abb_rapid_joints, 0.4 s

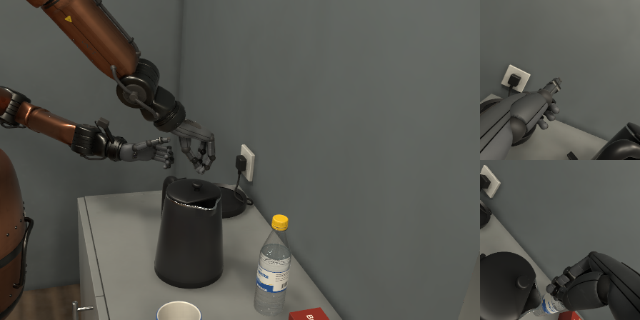R joints -23 25 -32 116 19 -2 -28, 534 -209 279, 10 1 -100, 100 0 10, 0, tips 10 41 102, 17 39 104, 2 40 105, -10 42 102. L joints 71 101 64 119 -18 -24 -23, 514 41 173, 32 -93 -16, -95 -32 -3, 0, tips 54 -80 67, 20 -68 88, 4 -70 93, -11 -66 89. Torso joints 250. Camera 237 -1158 725, 35 85 -39, 94 -34 9
T_ROB_R: MoveAbsJ [-23.3,25.1,-32.1,115.5,18.5,-1.6,-27.7], vmax, fine, tool0;
T_ROB_R: g_MoveTo 0.0;
T_ROB_R: Set_thumb [10.3,41.2,101.7];
T_ROB_R: Set_index [17.2,39.4,104.4];
T_ROB_R: Set_middle [1.8,40.3,104.7];
T_ROB_R: Set_ring [-10.3,42.4,102.3];
T_ROB_L: MoveAbsJ [70.8,101.2,64.0,119.4,-17.6,-23.5,-23.2], vmax, fine, tool0;
T_ROB_L: g_MoveTo 0.0;
T_ROB_L: Set_thumb [53.9,-80.2,66.8];
T_ROB_L: Set_index [19.6,-67.8,87.8];
T_ROB_L: Set_middle [4.1,-70.3,93.1];
T_ROB_L: Set_ring [-11.0,-65.9,88.9];
Set_torso [249.8];

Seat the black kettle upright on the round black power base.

T_ROB_R: MoveAbsJ [-23.3,20.3,-34.9,115.5,16.6,2.7,-29.4], vmax, fine, tool0;
T_ROB_R: Set_thumb [15.7,58.8,92.2];
T_ROB_R: Set_index [15.7,27.5,98.1];
T_ROB_R: Set_middle [3.8,34.2,100.6];
T_ROB_R: Set_ring [-10.3,42.4,102.4];
T_ROB_L: MoveAbsJ [74.0,116.1,64.1,114.2,-31.5,-18.7,-17.3], vmax, fine, tool0;
T_ROB_L: Set_thumb [54.8,-80.7,66.5];
T_ROB_L: Set_index [19.7,-68.0,88.1];
T_ROB_L: Set_middle [4.1,-70.2,93.2];
T_ROB_L: Set_ring [-11.2,-65.5,89.3];
